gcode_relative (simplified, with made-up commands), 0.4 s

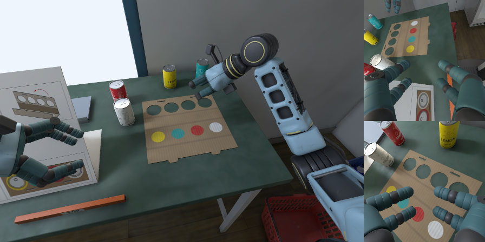R 564 -158 108, 38 51 -77, 55 -79 -25, 28, tips 19 -23 109, 19 21 109, -19 21 109, -19 -21 109. L 368 160 160, 20 -73 -65, -97 -5 -25, 47, tips 19 32 131, 19 -31 131, -19 -31 131, -19 31 131. Base. Head -12 48. Camera 131 -15 471, 66 -14 -74, -21 -98 0

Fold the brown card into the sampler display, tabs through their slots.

T1 G91 G1 X20.7 Y-7.2 Z-22.7 A-9.1 B10.0 C-10.6 S35.5
T2 G91 G1 X13.0 Y-64.4 Z-21.3 A15.7 B-5.7 C1.7 S48.1
